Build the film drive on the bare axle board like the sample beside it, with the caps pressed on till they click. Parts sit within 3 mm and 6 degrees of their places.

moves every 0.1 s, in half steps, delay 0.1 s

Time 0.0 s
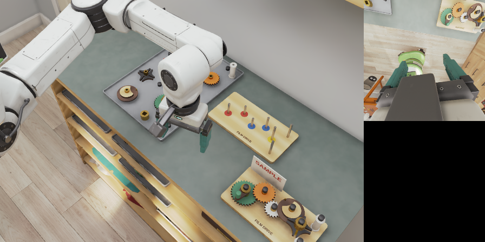C552 R496690384500600500590500457094e445642448

hold
R500504500
R500516500e500518500
R500534500e500536500
R498548500e500548500
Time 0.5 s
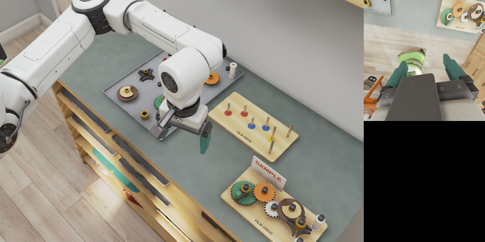C552 R496694385500600500590500457094e445646448

R500552500e500548500
R500552500e500548500
R500548500e500548500
R498544500e500548500
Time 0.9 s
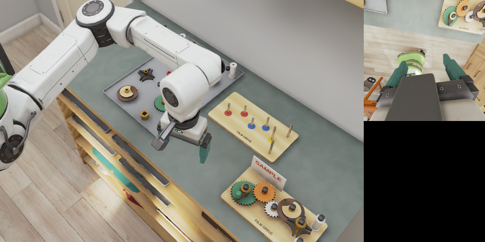C552 R496704385500600500590500457094e445656448

R500536500e500542500
R500522500e500528498
hold
hold
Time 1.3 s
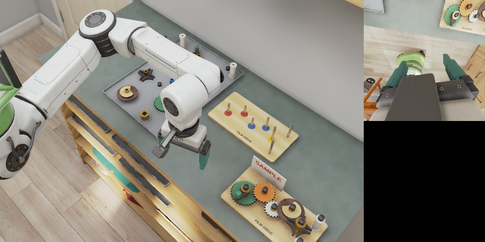C552 R496710385500600500590500457094e445662448

hold
hold
hold
hold
B503501497
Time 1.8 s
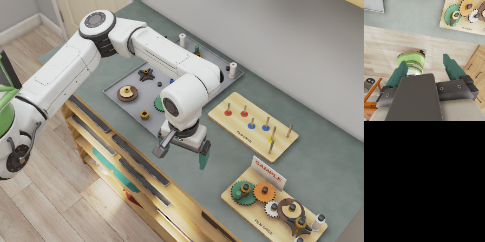C552 R496710385500600500590500457094e445662448

B509504492
B515507486
R500500500 B520509481
B525510476
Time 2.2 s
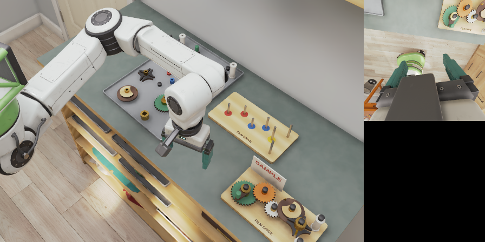C552 R501710386500600500588500453094e451662451

B530512472
B534514468
B536515466
B538515464
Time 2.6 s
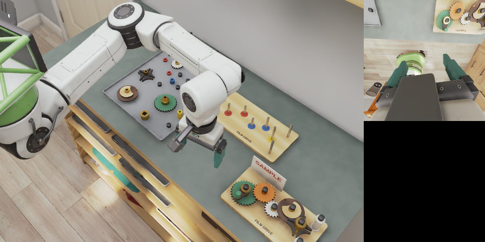C552 R509710387500600500584500446094e466662457

B539516464
B539516464
B537515465
B534514467
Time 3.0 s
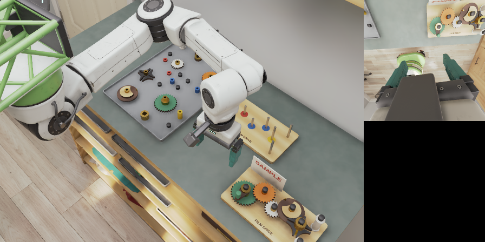C552 R520710389500600500577500436094e485662463

B531512471
B527511475
B522509480
B516507485
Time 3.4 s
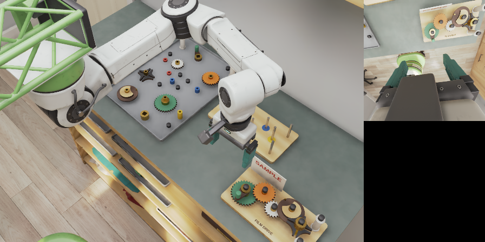C552 R527710389500600500573500431094e498662465

B510504490
hold
hold
hold
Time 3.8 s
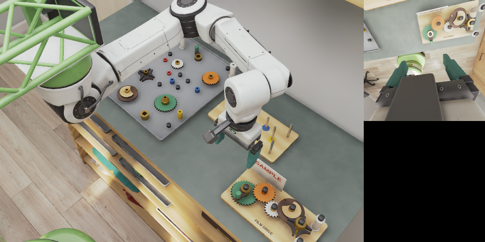C552 R528710388500600500571500430094e501662465

R494506511500500500460
R488514527500500500460
R477526549500500500460
R468538568
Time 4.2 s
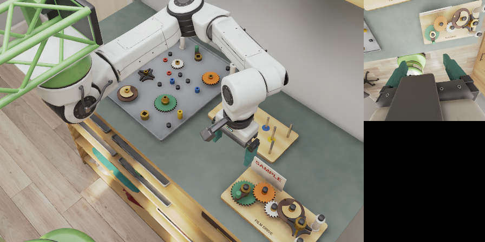C552 R525714396500600500571500430089e498664470

R462546582
R460548587500500502460e424530570
R459548589500500500460
R457548589500500500463
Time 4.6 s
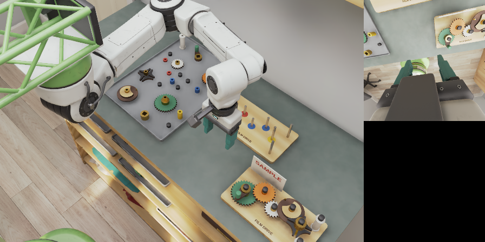C552 R518722411500600500571500430057e482671485

R459550589
R459550589
R459548589e397528542
R459548589e392522537
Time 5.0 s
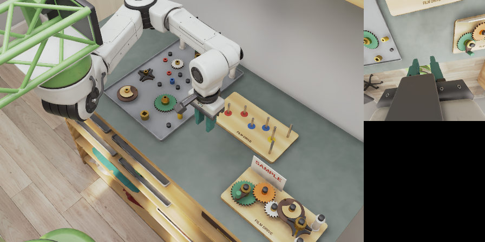C552 R509733430500600500571500430029e460679497

R459548589e391524529
R457550589e388528523
R460548587e395522514
R460548587e396522508
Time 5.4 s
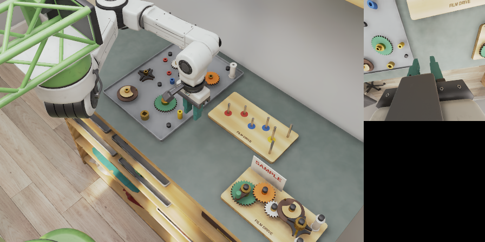C552 R501743449500600500571500430029e437685502

R462548586e405518501
R465546578
R476538555
R486528530
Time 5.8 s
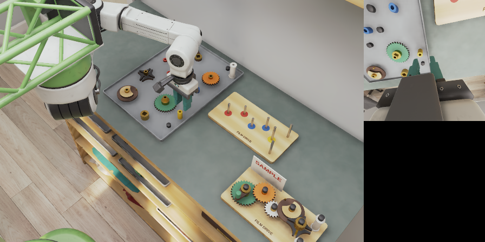C552 R494753464500600500571500430029e420688501

R494514511
hold
hold
hold
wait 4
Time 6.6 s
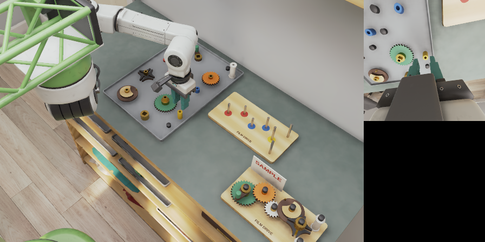C552 R493755466500600500571500430029e419689501

R500498498
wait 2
R500500500
hold
R500504498
R499508496
R497520494
R495532491
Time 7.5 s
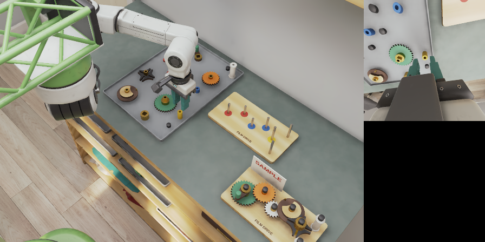C552 R493756465500600500571500430029e419691501

R495542493
R499546496
R500540500e503518496
R500528500
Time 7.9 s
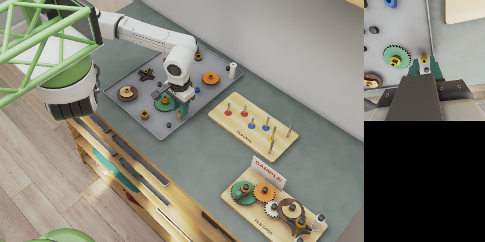C552 R492765464500600500571500430029e419696500

R498514500
hold
R500500500
hold
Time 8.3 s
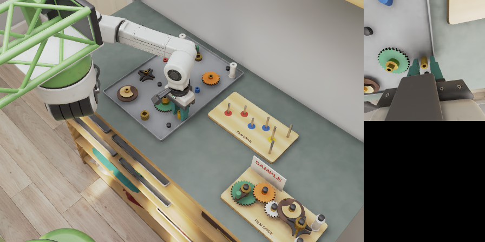C552 R492768464500600500571500430029e419697500

hold
hold
R500500500500500500471
hold
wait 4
